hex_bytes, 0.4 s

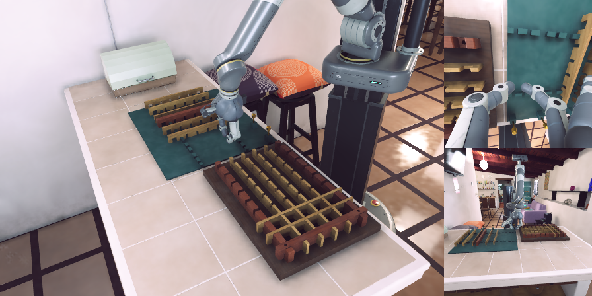R -23 698 1061, -8 98 16, -44 -18 88, 12, tips 0 -19 176, 30 124 157, 0 17 178, -30 125 157. Base. Camera 794, -4 58 81, 100 6 0

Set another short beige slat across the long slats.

882CA38DC7C77F37F7E98800800800800800800800800800800800800800800800
